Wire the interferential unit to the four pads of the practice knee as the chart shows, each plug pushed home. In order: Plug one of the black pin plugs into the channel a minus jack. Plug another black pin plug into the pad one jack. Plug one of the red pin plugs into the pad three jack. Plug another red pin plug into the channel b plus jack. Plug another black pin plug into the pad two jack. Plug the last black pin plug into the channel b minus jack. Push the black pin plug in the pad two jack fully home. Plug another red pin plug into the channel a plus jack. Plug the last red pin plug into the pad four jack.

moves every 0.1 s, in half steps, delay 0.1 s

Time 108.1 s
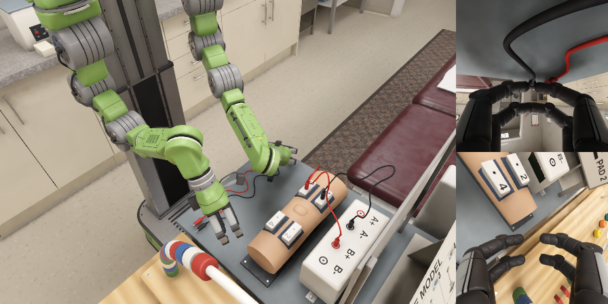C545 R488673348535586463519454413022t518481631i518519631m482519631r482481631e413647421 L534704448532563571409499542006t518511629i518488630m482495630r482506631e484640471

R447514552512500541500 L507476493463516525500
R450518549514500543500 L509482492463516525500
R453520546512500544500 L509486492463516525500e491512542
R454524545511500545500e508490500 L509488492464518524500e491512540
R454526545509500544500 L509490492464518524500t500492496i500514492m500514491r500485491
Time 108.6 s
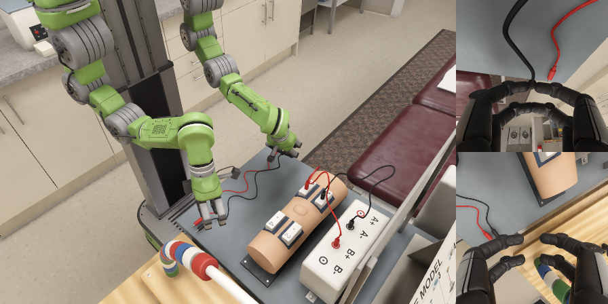C545 R474677361501596472533473410022t518481631i518519631m482519631r482481631e414642422 L535699445522589540416496555006t518510629i518488630m482495630r482506631e481641485

R459528543508502545500 L509492492463518525500t500491495i500515491m500515490r500484490
R461538541508502545500 L510494493462518524500t500492496i500513492m500513492r500486491
R467544535504502544500 L510496493464518524500t500495498i500508495m500509495r500491495
R474550528501502541500 L506498494477512514500t500497499i500507496m500508496r500492496
R483554520500502537500 L501498499491504506500t500497498
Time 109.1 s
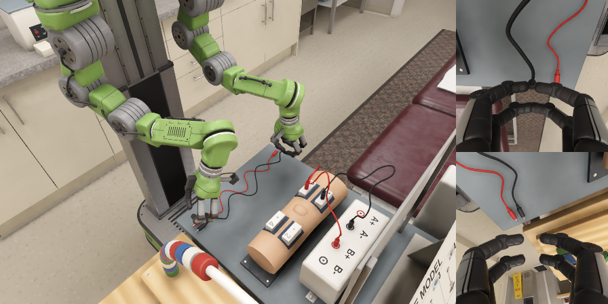C545 R462686371464590478539493408022t518481631i518519631m482519631r482481631e418638422 L538697442505600506428499569006t518510630i518488631m482495630r482506631e480642492

R491550511497500528500
R497538506496500518500 Lt500496498
R497520503497500508500
hold
Re506476497
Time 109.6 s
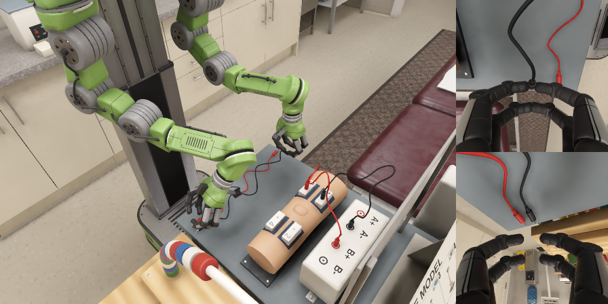C545 R460697374443579476539500408022t518481631i518519631m482519631r482481631e425639421 L538697441503600502429500570006t518511630i518488631m482495631r482506631e480642493

R499500501500500500500
hold
hold
R501510501496500510500
R504520501491500520500
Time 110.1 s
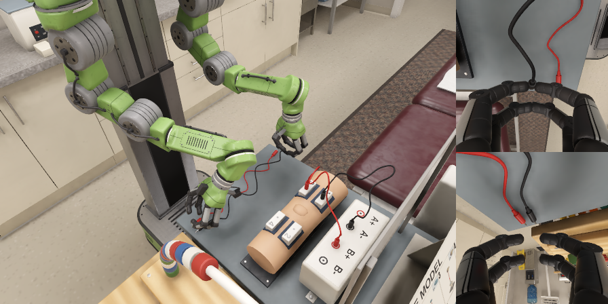C545 R460697374443579476539500408022t518481631i518519631m482519631r482481631e425639421 L538697441503600502429500570006t518511630i518488631m482495631r482506631e480642493

R506526503488500525500
R506528503488500525500
R503530503490500524500e555488488 Le501502499
R501530501490500521500e554492489
R499526501493500515500e538506493 Le501504499
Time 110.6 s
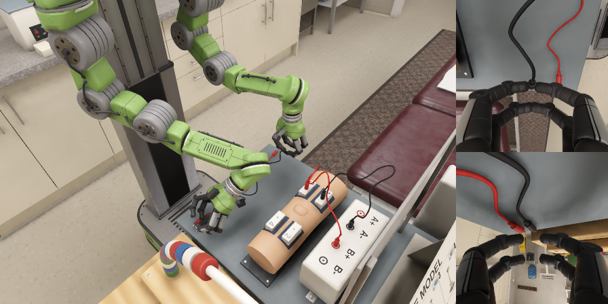C545 R461704374428562470538500408022t518481631i518519631m482519631r482481631e438638418 L538697441503600503429500570006t518511630i518488631m482495631r482506631e480642493

R497520500496500510500
R497510500
hold
hold
Rt500502501i500497500m500497500r500503500
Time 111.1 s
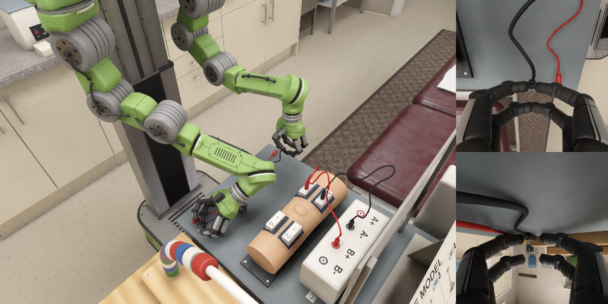C545 R461707374423555468538500408022t518482630i518519631m482519631r482481631e444639417 L538697442503600502429500570006t518511630i518488631m482495631r482506631e480643493

Rt500505501i500495500m500495500r500505500
Ri500495500m500495500
Ri500495500m500495500r500505500
Rt500503500i500495500m500495500r500505500
Rt500503500i500495500m500495500r500505500
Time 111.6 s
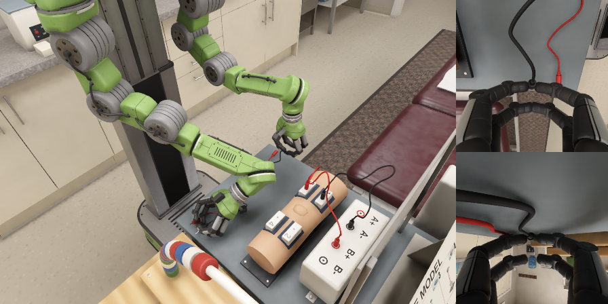C545 R461707374423555469538501407012t518486631i518514631m482514631r482486631e444639417 L538697441503600502429500570006t518511630i518488631m482495631r482506631e481643493

Rt500499500i500499500m500495500r500505500
Ri500500499m500495500r500505500
Rm500495500r500505500
Rm500495500r500505500
Rt500502499i500496498m500497498r500503498
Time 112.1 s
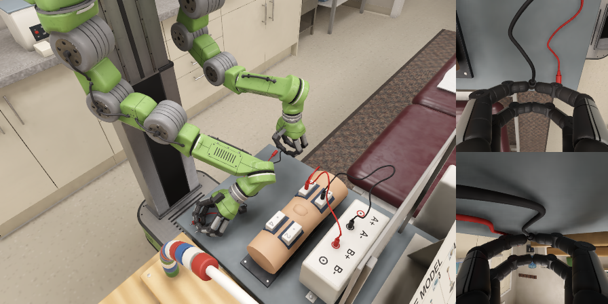C545 R461707374423555469538500408011t518486630i518513631m482507631r482493631e444639417 L538697441503600502429500570006t518511630i518488631m482495631r482506631e481643493

Rt500507497i500490495m500491494r500508494
Rt500511495i500484492m500486490r500514490
Rt501511495i500485491m500485489r500515490
Ri500484491
Ri500484490
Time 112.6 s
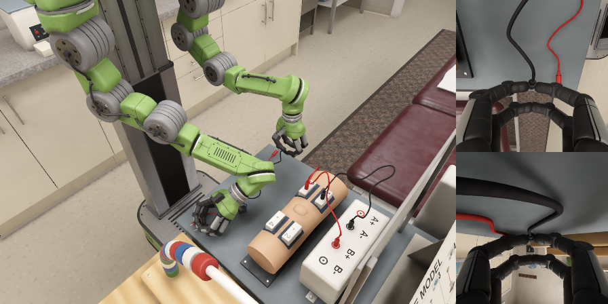C545 R461707374423555468538500408006t518488629i518511630m482505630r482495630e444639417 L538697441503600502429500570006t518511630i518488631m482495631r482506631e480643493

hold
hold
hold
hold
R499476499502500487500 L500480489492484494500
R503448494503500472500 L503460477483470489500
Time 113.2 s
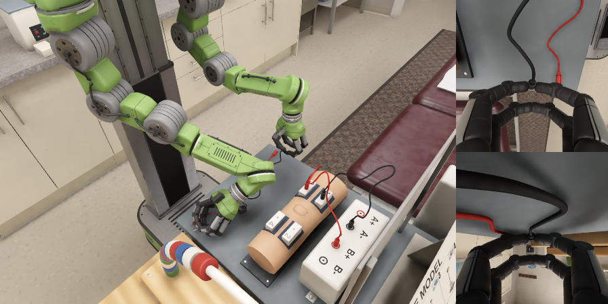C545 R461707374423555468538500408006t519488630i518511631m482505630r482495629e444639417 L538697441503600502429500570006t518511630i518488631m482495631r482506631e480643493

R510430490502502459500 L502448470479462487500
R516432490499504453500 L497450472477460488500t500495497i499508495m500509494r500490494
R521436487496504450500e445480512 L497452469476458490500i499507496m500509495r500491494
R524442488496506450500e448488512 L498456466475458491500i499509495m500510494r500489493
R526448486496506450500t499506497i501488493m500490494r500510495e453502512 L496460462476458493500t500493496i499510494m500512493r500488492e493496507
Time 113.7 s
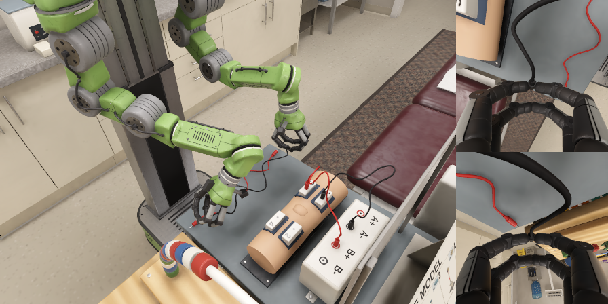C545 R465693372447579470535487407006t519489630i518511631m482505630r482495629e428634421 L539686434514598487411518542006t518510630i518488631m482495631r482506631e477640496

R526452486495506452500t499504498i501492495m500493496r500506497 L492464463476458496500i499512493m500513491r500486491
R527452485495506452500i501492495 L489462460476458496500t500492495i499513492m500514490r500485490
R530454485495506452500i501492495m500493496 L486466460475458497500t501491494i499515491m500516489r500484489
R533458482495508452500i501492495 L483470457473458498500i499515491
R536460479496510450500 L482474459475460500500t500490494i499516491r500483489
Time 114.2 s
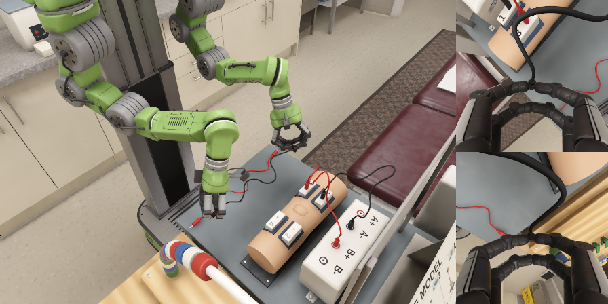C545 R474681368485593468520471406006t518488630i518511631m482505630r482494630e416635424 L537676423526593474404527500006t518510630i518488631m482495630r482506631e475639497

R544460474499512450500 L481474455475460503500i499515491
R550462468500516452500i501491494r500507496 L479478453473460504500
R558466462503520455500t500505498i501489494m500491495r500509495 L475482452473460504500
R567470457508522456500t500506497i501488492m500489493r500510494 L472484452472460505500
R575474451512526458500t500507496i501486491m500488492r500512493 L471486450472460508500
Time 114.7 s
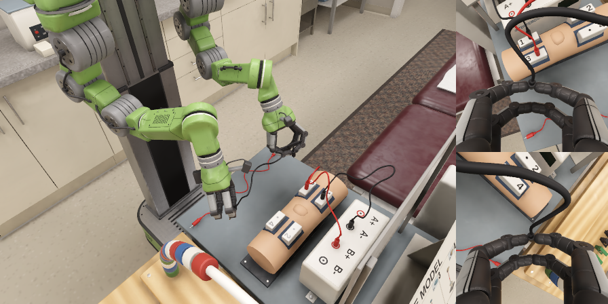C545 R489670359523592467490469405006t518488630i518511631m482505630r482494630e416636421 L532669409537586464413519455006t518510630i518488631m482495630r482505631e474639496

R581480446516530462500t500508495i501485490m500487491r500513492 L468488450472462508500
R585486441517530466500t500509495i501484489m500485490r500514491 L471492456476468507500
R588488442517528469500i501484489 L476494464480474508500
R590490446516524473500i501484489 L486496480489484506500
R592494451513522476500i501484489 Lt500492495i499514492m500514491r500485491
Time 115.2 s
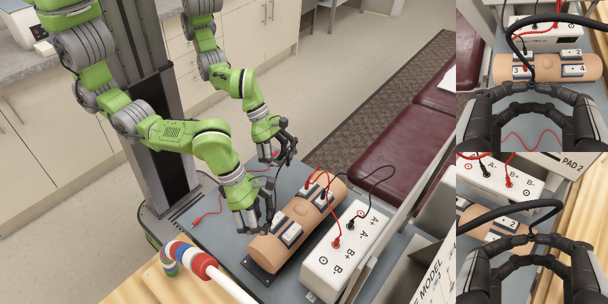C545 R510666345542586472462488408006t518488630i518510631m482505630r482495630e426633411 L526667398542581459428502430006t518510630i518488631m482495630r482505631e474639493

R595500457509516483500 Lt500495497i499509495m500510495r500490494
R594508467504508490500 Lt501496498i499508496m500508496r500491496
R584524482 L499500501i499508496r500491495
R565540495t501510494i500484490r500515491 Li499508496
R542546503 Li499507496
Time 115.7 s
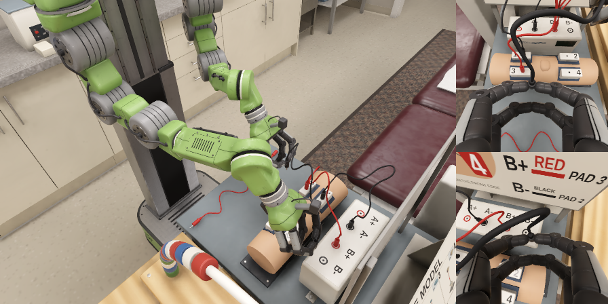C545 R534667335549583473451501413006t518488630i518510631m482505630r482495630e443626399 L525667397543580458430500429006t519510630i518488631m482495631r482506632e474639493

R525540509
R511526509
hold
Rt499507496i500488493m500489493r500510494
Rt499505498i500492496m500492496r500507497
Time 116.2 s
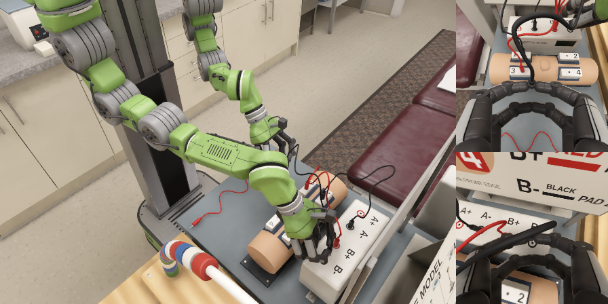C545 R541675335549583473451500413006t519489630i518510631m482505630r482495630e448627398 L525667397543580458430500429006t519510630i518488631m482495631r482506632e474639493

hold
hold
hold
hold
R491506503501500499500
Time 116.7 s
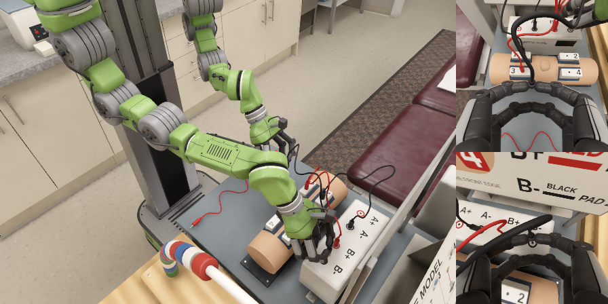C545 R541676335549583473451500413006t518489630i518511631m482506631r482495631e448627398 L525667397543580458430500429006t519510630i518488631m482495631r482506632e474639493

R489514503504500499500
R491518503
R496514501501500499500
R497514503
R499510501
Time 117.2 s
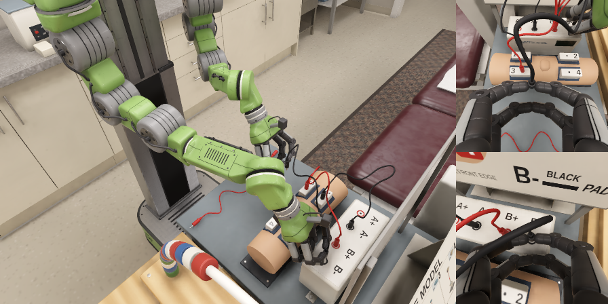C545 R539679336550583474451503413006t518489630i518511631m482506631r482495631e446628398 L525667397543580458430500429006t519510630i518488631m482495631r482506632e474639493

R499508501
R499506501
R499508501
R499506501
R497504503504500507500
